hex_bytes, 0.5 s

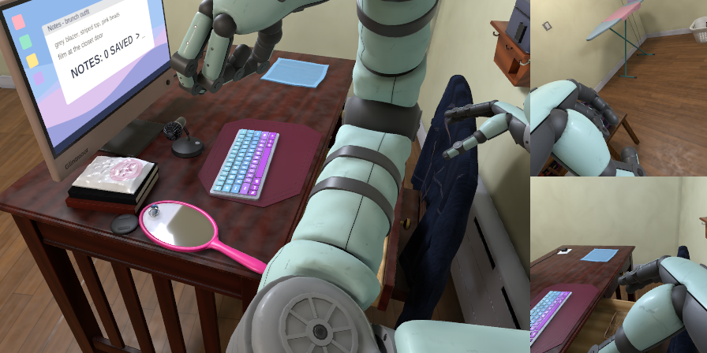R 281 326 522, -73 59 33, 35 -9 93, 81, tips 13 -10 103, 18 89 104, 3 90 105. L -35 143 297, -33 93 16, 63 9 77, 18, tips 14 -18 90, 14 -61 92, 5 -37 63. Camera 718, 0 62 79, 100 -1 0

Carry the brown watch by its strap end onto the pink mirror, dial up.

8008008008008008000008008008008008008008008008005FB98970BAFD65549CC5F800800800800800800800800800
